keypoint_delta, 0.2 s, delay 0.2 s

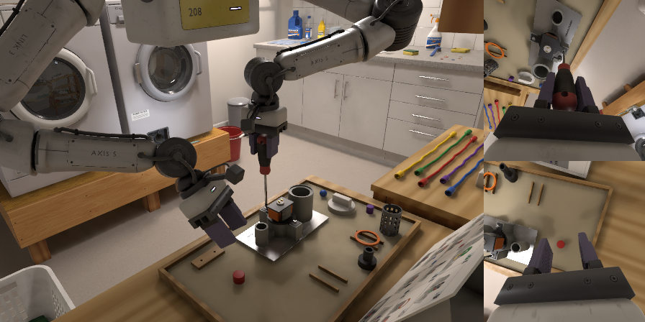R -37 407 543, 56 80 -21, -35 0 -94, 46. L 39 337 761, 0 100 0, -84 0 54, 33. Base. Camera 570, -2 43 90, 100 4 0

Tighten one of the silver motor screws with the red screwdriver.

R500500500 L501495500525499474476499526 B500500500
